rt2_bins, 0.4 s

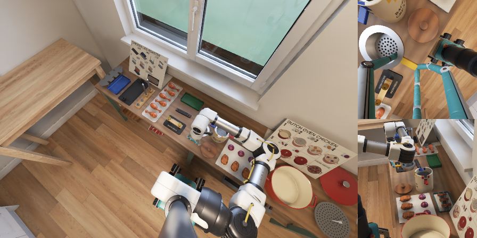R 358 76 143, 0 1 -100, -99 13 0, 38, tips 0 -65 202, 4 3 199, -5 2 199. Camera 39 26 1143, 37 21 -90, 48 -88 0

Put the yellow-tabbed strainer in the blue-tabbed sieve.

0 156 75 161 128 127 136 205 128 128 128 128 128 128 128 128 128
